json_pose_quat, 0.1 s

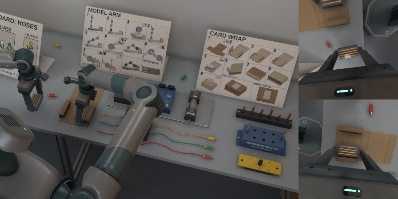R 578 113 30, -4 19 -98, 98 20 0, 100. L 501 304 77, 0 0 -100, -98 -21 0, 85. Base. Camera -330 -611 1488, 59 26 -77, 44 -90 4
{"right": {"position": [0.578, 0.113, 0.030], "rotation": [0.075, -0.628, -0.772, -0.060], "gripper": 0.100}, "left": {"position": [0.501, 0.304, 0.077], "rotation": [0.001, 0.777, -0.629, 0.002], "gripper": 0.085}, "base": [0.000, 0.000, 0.000]}

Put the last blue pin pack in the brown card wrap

{"right": {"position": [0.579, 0.108, 0.055]}, "left": {"position": [0.500, 0.304, 0.078], "gripper": 0.073}}
